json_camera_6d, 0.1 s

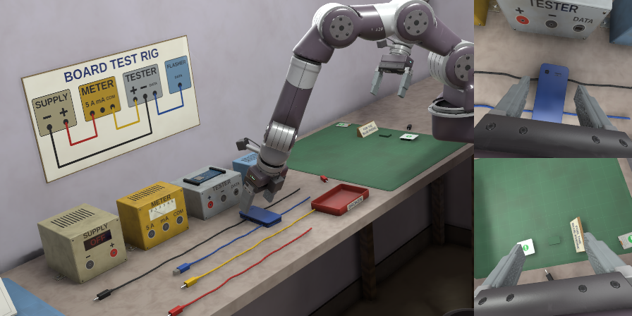R 488 -214 2056, -31 95 -9, -68 -15 72, 94. L 49 109 1596, -23 72 66, 75 -30 58, 72. Base. Camera 686, -12 -93 -33
{"right": {"position": [0.488, -0.214, 2.056], "rotation": [-0.667, -0.288, -0.687, -0.677, -0.152, 0.721], "gripper": 0.094}, "left": {"position": [0.049, 0.109, 1.596], "rotation": [-0.617, -0.630, 0.472, 0.754, -0.301, 0.584], "gripper": 0.072}, "base": [0.000, 0.000, 0.000]}

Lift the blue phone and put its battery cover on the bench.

{"right": {"position": [0.488, -0.214, 2.056], "rotation": [-0.667, -0.288, -0.687, -0.677, -0.152, 0.720], "gripper": 0.094}, "left": {"position": [0.049, 0.123, 1.603], "rotation": [-0.617, -0.630, 0.472, 0.754, -0.301, 0.584], "gripper": 0.072}, "base": [0.000, 0.000, 0.000]}
